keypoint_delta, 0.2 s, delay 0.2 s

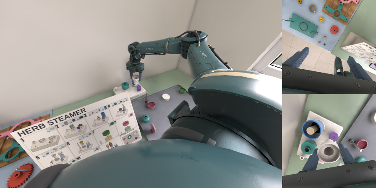R -38 412 560, -1 100 0, 93 1 -37, 55. L -547 143 -32, 0 100 0, 73 0 68, 110. Base. Head -43 46. Camera 578, 0 72 70, 100 0 0

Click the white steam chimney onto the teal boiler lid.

R420496518510500497491500505 L500500500 B500500500
